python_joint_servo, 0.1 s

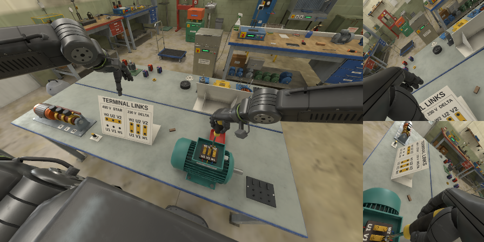R joints 123 30 -127 120 85 -29 28, 444 -16 415, 5 -6 -100, 44 90 -4, 23, tips 12 21 105, 17 54 105, 3 59 105, -11 50 102, -23 53 91. L joints 8 109 4 124 84 -64 53, 443 370 528, 0 0 -100, -98 -21 0, 81, tips 13 10 103, 18 -89 104, 3 -90 105, -11 -90 102, -24 -88 86. Torso joints 936. Base. Camera 126 27 802, 61 21 -77, 33 -94 0
right.servo_j([2.143, 0.519, -2.223, 2.096, 1.483, -0.498, 0.487])
right.gripper.move(0.023)
right.move_thumb(0.012, 0.021, 0.105)
right.move_index(0.017, 0.054, 0.105)
right.move_middle(0.003, 0.059, 0.105)
right.move_ring(-0.011, 0.050, 0.102)
right.move_little(-0.023, 0.053, 0.091)
left.servo_j([0.135, 1.905, 0.064, 2.172, 1.459, -1.113, 0.920])
left.gripper.move(0.081)
left.move_thumb(0.013, 0.010, 0.103)
left.move_index(0.018, -0.089, 0.104)
left.move_middle(0.003, -0.090, 0.105)
left.move_ring(-0.011, -0.090, 0.102)
left.move_little(-0.024, -0.088, 0.086)
torso.move(0.936)
base.move(0.000, 0.000, 0.000)

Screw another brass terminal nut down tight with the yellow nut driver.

right.servo_j([1.888, 0.633, -1.956, 1.946, 1.948, -0.696, -0.449])
right.gripper.move(0.008)
right.move_thumb(0.014, 0.049, 0.094)
right.move_index(0.017, 0.039, 0.100)
right.move_middle(0.003, 0.049, 0.101)
right.move_ring(-0.010, 0.047, 0.101)
right.move_little(-0.023, 0.052, 0.091)
left.servo_j([0.131, 1.907, 0.066, 2.172, 1.458, -1.112, 0.921])
